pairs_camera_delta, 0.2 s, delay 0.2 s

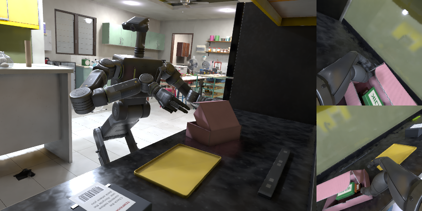R 118 8 975, 82 54 21, 9 24 -97, 68, tips 15 5 124, 24 88 125, 7 88 125, -10 41 63, -22 40 57. L 351 26 1109, 23 44 -87, -96 -1 -27, 0, tips 19 -39 124, 27 -52 126, 6 -52 124, -10 -43 56, -22 -42 51. Base. Camera 371, 8 -97 -23

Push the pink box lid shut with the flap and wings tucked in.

R: position x=+25 y=-38 z=-9 rotation rx=+0.5 ry=-16.2 rz=+7.1 grip=+1 thumb thumb_x=+0 thumb_y=+0 thumb_z=+0 index index_x=+0 index_y=+1 index_z=+0 middle middle_x=+0 middle_y=+1 middle_z=+0 ring ring_x=+0 ring_y=+0 ring_z=+2 little little_x=+0 little_y=+0 little_z=+2 | L: position x=-3 y=+4 z=-2 rotation rx=+0.5 ry=+0.7 rz=+0.2 thumb thumb_x=-5 thumb_y=-24 thumb_z=-11 index index_x=-6 index_y=+15 index_z=-6 middle middle_x=-1 middle_y=+6 middle_z=-3 ring ring_x=+0 ring_y=+0 ring_z=+0 little little_x=+0 little_y=+0 little_z=+0 | base forward=+0 left=+0 turn_left=+0.0
